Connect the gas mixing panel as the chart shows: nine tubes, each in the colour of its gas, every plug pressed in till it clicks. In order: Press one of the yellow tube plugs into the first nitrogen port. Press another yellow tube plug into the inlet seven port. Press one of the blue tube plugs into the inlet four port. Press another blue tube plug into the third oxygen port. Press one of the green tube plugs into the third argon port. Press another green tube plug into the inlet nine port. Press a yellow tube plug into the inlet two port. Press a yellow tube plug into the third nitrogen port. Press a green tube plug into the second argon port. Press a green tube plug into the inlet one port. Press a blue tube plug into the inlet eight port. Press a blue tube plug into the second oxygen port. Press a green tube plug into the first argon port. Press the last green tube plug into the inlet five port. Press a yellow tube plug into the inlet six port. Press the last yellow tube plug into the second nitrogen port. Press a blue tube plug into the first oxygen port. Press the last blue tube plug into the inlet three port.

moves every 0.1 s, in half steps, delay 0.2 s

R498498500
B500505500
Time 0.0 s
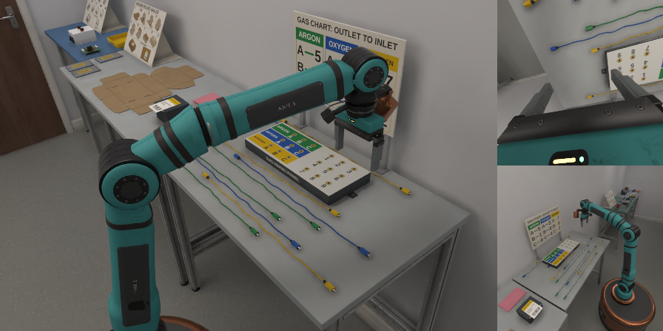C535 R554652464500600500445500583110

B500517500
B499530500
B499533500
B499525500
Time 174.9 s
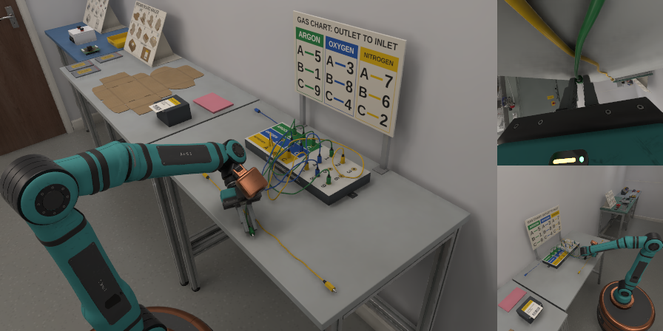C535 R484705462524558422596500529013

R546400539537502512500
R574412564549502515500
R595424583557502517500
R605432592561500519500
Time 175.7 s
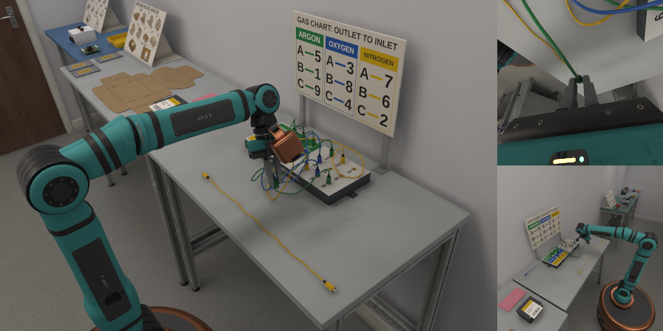C535 R506678481510592461596501528013

R610476600567502518500
R610484600567502518500
R608494600569502518500
R608502600569502518500
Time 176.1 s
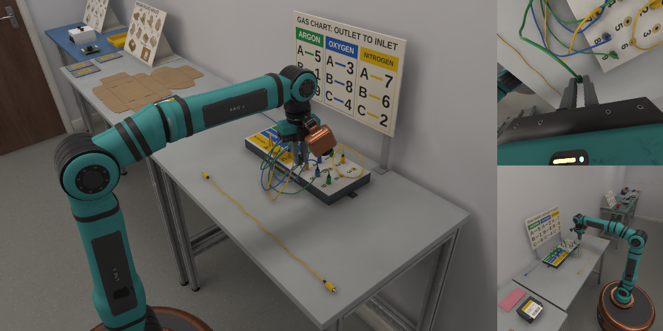C535 R525673497500600498596501528013

R600520594567502518500
R589542583563502516500
R559568557551502513500
R532582532537502510500
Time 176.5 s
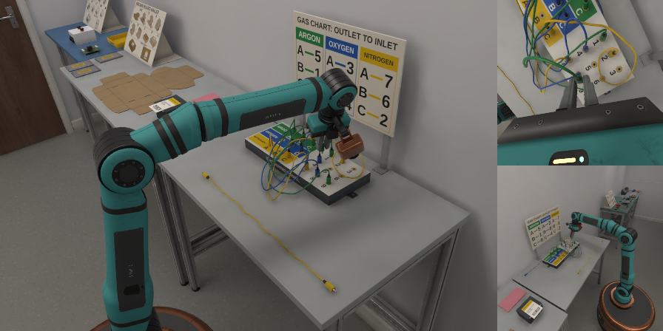C535 R542674513489593535596501527013

R509578514524502507500
R500564504514502503500
R496540500
R496520500
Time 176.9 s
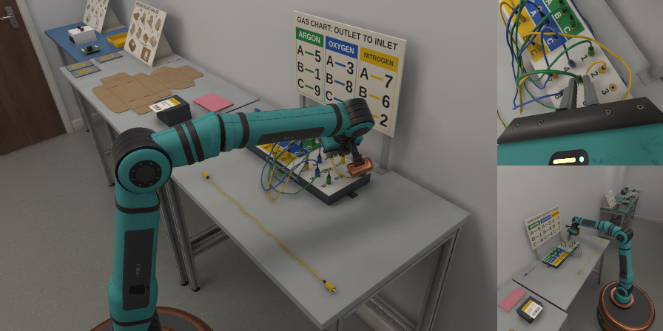C535 R549686519485583554596500527013

hold
hold
hold
hold
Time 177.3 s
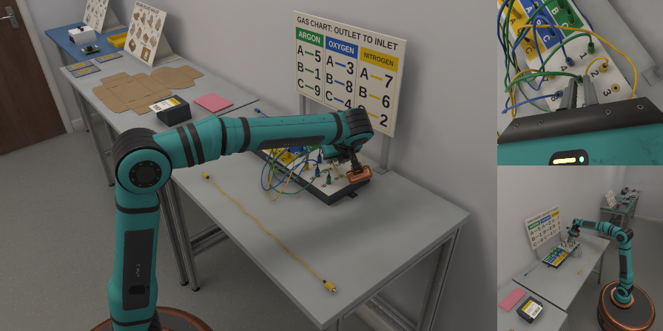C535 R549690519485582556597500526013

hold
hold
R496498502
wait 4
R498506498
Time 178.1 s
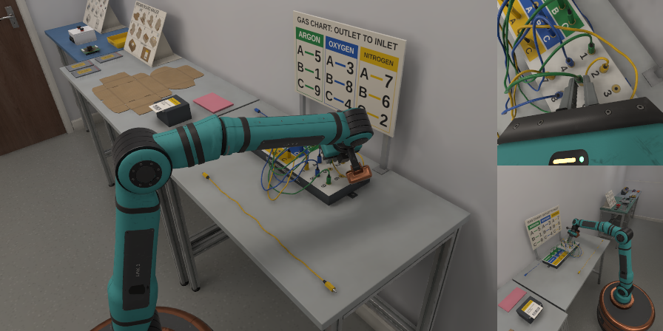C535 R548690520485582555597500526013

R498516498
R498522498
R498524498
R500522498
R500522500
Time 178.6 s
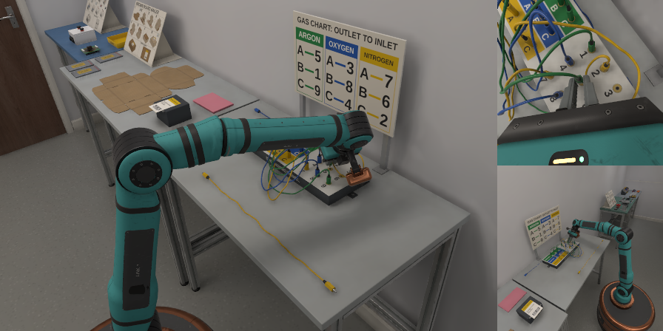C535 R548693519485582556597500526013

R498522500
R498522500
R498520500
hold
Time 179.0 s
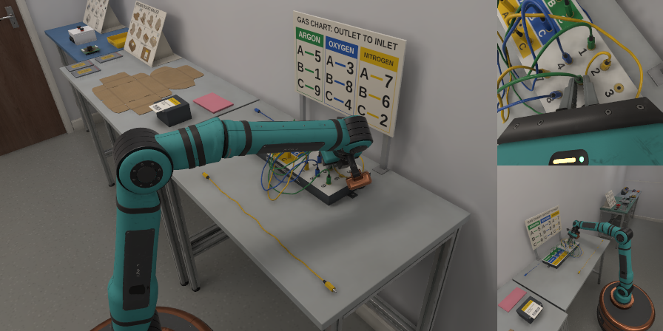C535 R549696519485581556597500526013

R498512500498500500500
hold
hold
R498502500
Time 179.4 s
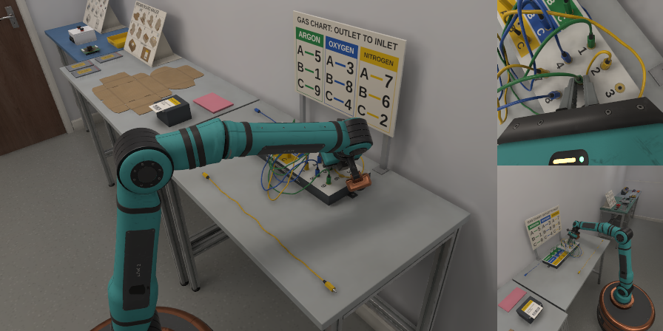C535 R549697519485581557597500526013

R496494500
hold
R496492500
hold
hold
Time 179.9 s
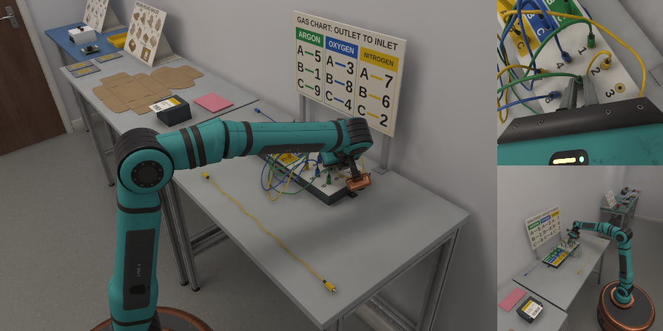C535 R549697519485582556597500526013

R498492500502500500513
hold
hold
R498498500
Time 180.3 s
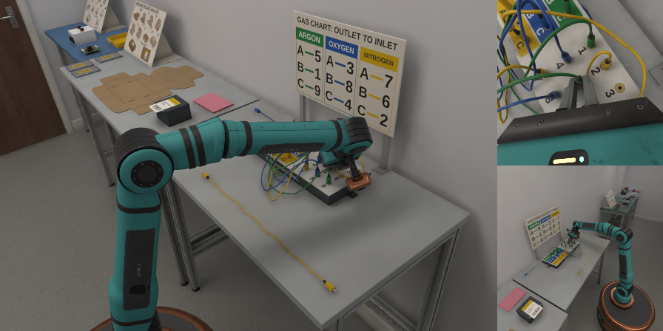C535 R549696519485582556597500526024

R498484500498500500500
R498454498494498498500
R498422496490498499500
R495400490488496497500
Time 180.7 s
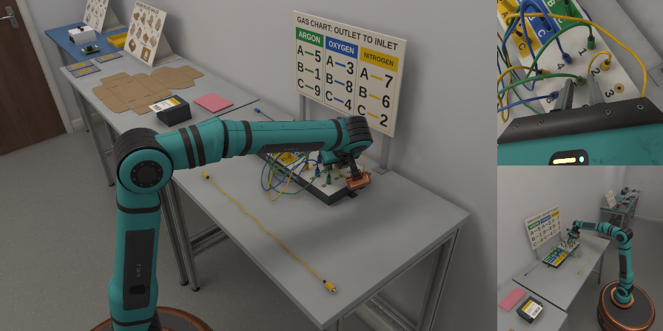C535 R549695519485582556597500526026

R492400466478494493500
R486414429467492490500
R482438389457490484500
R478462361451488483500
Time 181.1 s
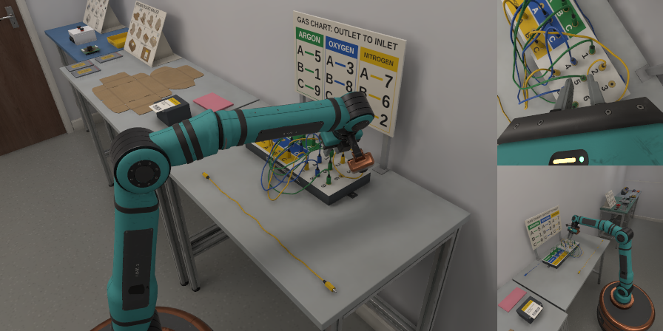C535 R548680516486587547596500529026

R475482347447488481500
R475492341443488479500
R475498339443488477500
R475502337443486477500
